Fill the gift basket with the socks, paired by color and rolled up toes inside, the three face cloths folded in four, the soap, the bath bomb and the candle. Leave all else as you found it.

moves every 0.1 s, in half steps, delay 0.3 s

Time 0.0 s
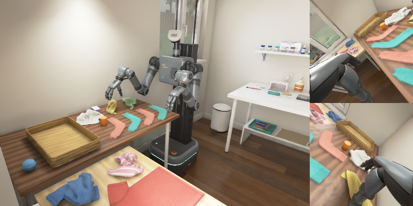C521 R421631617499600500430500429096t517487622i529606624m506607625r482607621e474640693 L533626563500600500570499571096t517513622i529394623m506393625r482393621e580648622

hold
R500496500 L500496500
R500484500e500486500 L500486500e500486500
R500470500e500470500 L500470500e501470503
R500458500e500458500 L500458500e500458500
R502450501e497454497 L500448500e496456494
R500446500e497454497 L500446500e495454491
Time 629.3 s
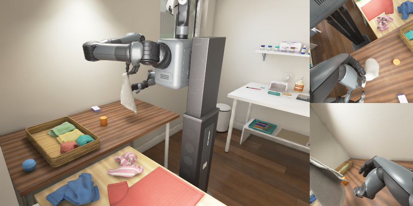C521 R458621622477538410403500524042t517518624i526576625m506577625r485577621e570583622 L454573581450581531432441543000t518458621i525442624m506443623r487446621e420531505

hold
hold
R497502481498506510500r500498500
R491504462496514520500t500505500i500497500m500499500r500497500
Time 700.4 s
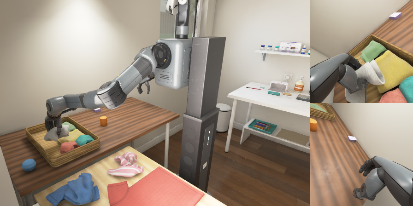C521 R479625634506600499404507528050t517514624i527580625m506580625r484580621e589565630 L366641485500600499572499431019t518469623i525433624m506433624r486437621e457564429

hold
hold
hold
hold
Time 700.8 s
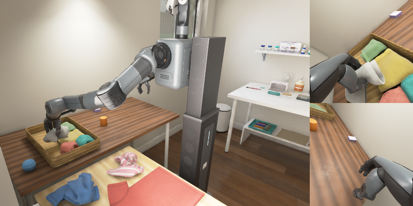C521 R479625634506600498404507528050t517514624i527580625m506580625r484580621e589565630 L366641485500600499572499430019t518469623i525433624m506433624r486437621e457564429

L498506499
L496514499
L496516499
L496516499502500501500
L496518499
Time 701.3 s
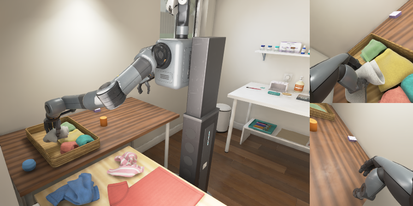C521 R479625634506600498404506528050t517514624i527580625m506580625r484580621e589565630 L366641485500600499572499430019t518469623i525433624m506433624r486437621e457564430

L496516499
L495518496
L493522495
L494522493
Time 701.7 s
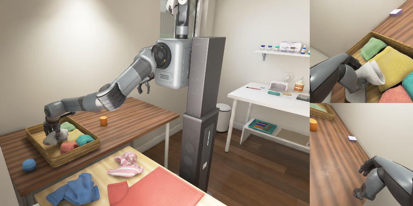C521 R479625634506600498404507528050t517514624i527580625m506580625r484580621e589565630 L365645484500600500572500430019t518469623i525433624m506433624r486437621e456566431

L495520496
L497512497
hold
hold
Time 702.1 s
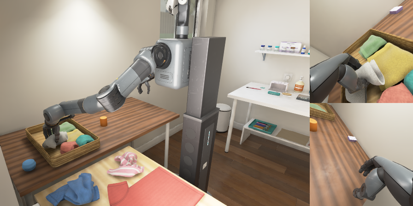C521 R479626634506600498404507528050t517514624i527580625m506580625r484580621e589565630 L363650483500600500572500430019t518469623i525433624m506433624r486437621e456569433

hold
L500502500
L500506500
L500508500
L500508500
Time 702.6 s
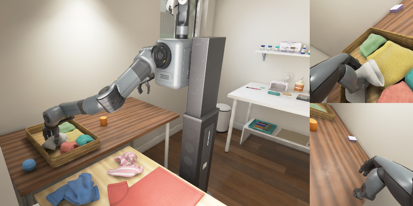C521 R479625634506600498404507528050t517514624i527580625m506580625r484580621e589565630 L363651483500600500572500430019t518469622i525433624m506433624r486437621e455569434

L500508500
L501508498
L501508498
L499510497
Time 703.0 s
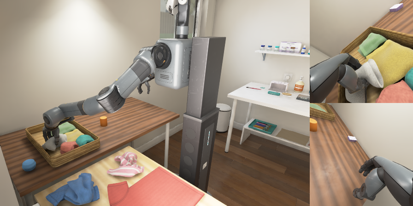C521 R479625634506600498404507528050t517514624i527580625m506580625r484580621e589565630 L363653483500600500572500430019t518469623i525433624m506433624r486437621e455570435

L498510499
L500498500
L502496501
hold
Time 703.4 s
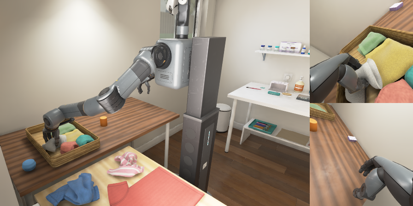C521 R479625634506600498404506528050t517514624i527580625m506580625r484580621e589565630 L363654483500600500572500430019t518469622i525433624m506434624r486437621e455571436

hold
L500500500
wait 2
L499500502
L497500503
hold
L497500503t500491498
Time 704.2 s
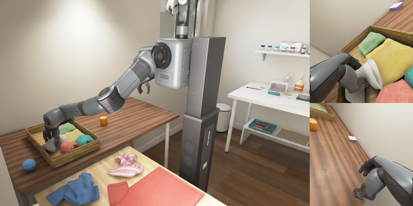C521 R479625634506600498404507528050t517514624i527580625m506580625r484580621e589565630 L363654483500600500572500430019t518469623i525433624m506433624r486438621e455571435

L497500503t499494498i500504499m500502499r500499500
L497500503t499501500i500501500m500499500r500496500
L497500503t499511501i501493501m500492501r499490500
L496500505t499506501i500498501m500498501r499494500
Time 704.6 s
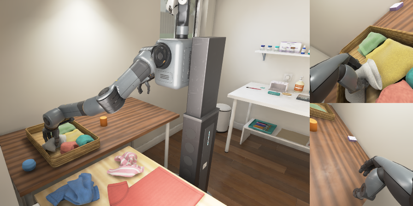C521 R479625634506600498404506528050t517514624i527580625m506580625r484580621e589565630 L362654483500600500572500430019t518469623i525433624m506434624r486438621e455571436

Lt499510500i501493500m500493500r499491500
L497502503t499504500i500498500m500499500r500498500
L497502503t500509500i501493500m500494500r499494500
Lt500502500i500499500m500498500r500499500
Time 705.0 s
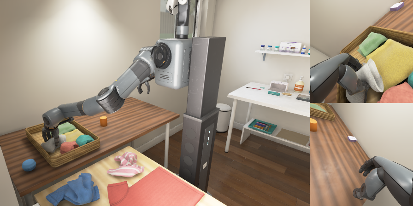C521 R479625634506600499404507528050t517514624i527580625m506580625r484580621e589565630 L362654484500600500572500430032t517477624i526429625m506428625r485430621e454571437

L499500504t500505500i501494500m500492500r499493500
L496500505t500499500i500499500m500495500r500498500
L496500505t500505500i501494500m500490499r499493500
L497500503t500501500i500498500m500495499r500498500
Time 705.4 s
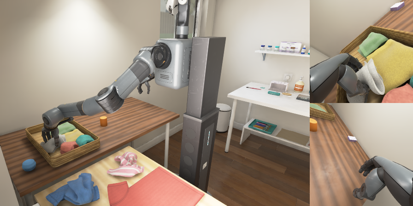C521 R479625634506600498404507528050t517514624i527580625m506580625r484580621e589565630 L361654484500600500572500430044t517485624i526424625m506425625r485425621e453572437

L497500501t500506500i501493500m500491499r499493500
L499500504t500502500i500498500m500499500r500498500
L499498504t500507500i501493500m500496501r499493500
L497498503t501503500i500498500m500501501r500498500
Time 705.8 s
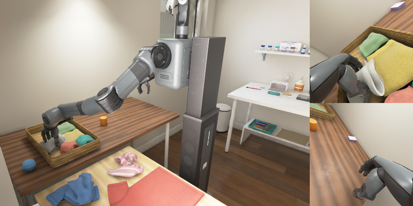C521 R479625634506600498404507528050t517514624i527580625m506580625r484580621e589565630 L360654485500600500571500430053t516487624i527420625m506416624r484419621e453572438

Lt501508500i501493500m500495501r499493500
L497498503t500503500i500498500m500499500r500497499
L497498503t500507500i501493500m500493500r499492499
L497498503t500503500i500497500m500497500r500497500
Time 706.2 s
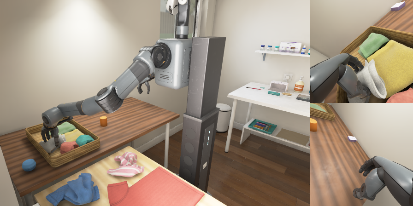C521 R479625634506600498404507528050t517514624i527580625m506580625r484580621e589565630 L360654486500600500571500430063t516493624i527414625m506412625r484414621e452572439

L499490502t500507500i501492500m500493500r499493500
L499480502t500503500i500497500m500497500r500498500
L500474500t500505500i500495500m500495500r500495500
L499472502
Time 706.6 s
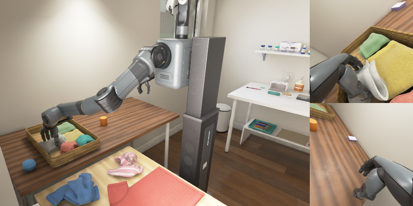C521 R479625634506600498404507528050t517514624i527580625m506580625r484580621e589565630 L359653487500600500571500430075t517499624i528408625m506407625r483407621e452572439

L499464502
L500452506t500499500i500501500m500500499r500500499
L501446509t500496501i500501500m500501500r500505500
L501446509t500499500i500500499m500501500r500501500
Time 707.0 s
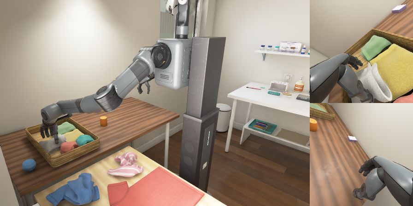C521 R479625634506600498404507528050t517514624i527580625m506580625r484580621e589565630 L359649487500600500572500430086t517505624i528402625m506402625r483402621e452570437

L500446506t500499500i500499500r500503500
L499448508t500495501i500502501m500502500r500498500
L500468504t501500500i500501500m500501500
L499488502t500496501i500504500m500502500r500498500
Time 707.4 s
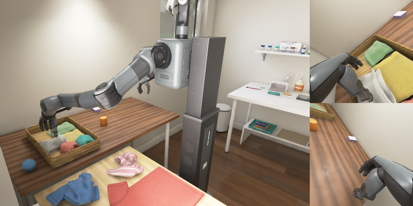C521 R479625634506600498404507528050t517514624i527580625m506580625r484580621e589565630 L359638488500600500572500430084t517503624i528403625m506402625r483405621e452565434

L500498500t500492501i500506500m500502500
Lt500489501i500506501m500503500
L500502500t500505499i500499500m500501500r500502500
L500518496t500508499i500498500
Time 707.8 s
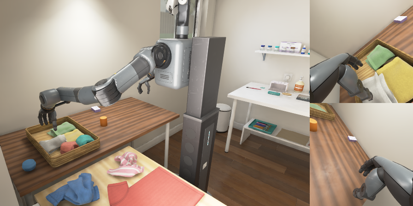C521 R479625634506600498404507528050t517514624i527580625m506580625r484580621e589565630 L359631489500600500572500430079t517500625i528405625m506404625r483403621e452562432

L500534489t500504499i500500499m500501500r500504500
L499542487t500501499i500501499
L498544488i500501499m500503500r500504500
L500544489t500499499i500501500
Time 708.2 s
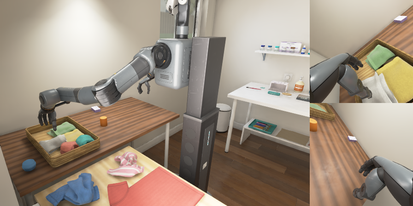C521 R479625634506600498404506528050t517514624i527580625m506580625r484580621e589565630 L358632489500600500572500430076t517499625i528407626m506406625r483404621e452563433

L500542489t500499500m500501500
L499534491t500494501i500504501m500502500
L501528496t499500500i500499500m500500499
L500522500t500495500i500502500m500502500
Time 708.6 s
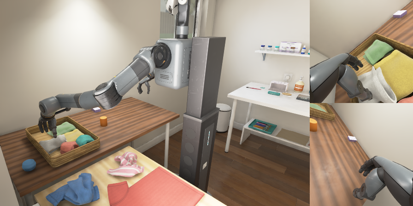C521 R479625634506600499404507528050t517514624i527580625m506580625r484580621e589565630 L358641486500600500572500430075t517499624i528408625m506408625r483408621e452567435

L500520500t500492500i500504500m500502500r500505500
L500520500t501488500i500507500m500504500
L500522500500498500500t500504499i500498499m500499500r500499500
L500514500
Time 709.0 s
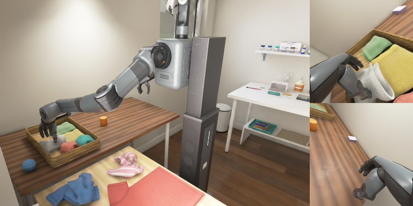C521 R479625634506600499404507528050t517514624i527580625m506580625r484580621e589565630 L358648485500600500572500430070t517496624i528410625m506409624r483409621e452570437

hold
Li500498500
hold
hold
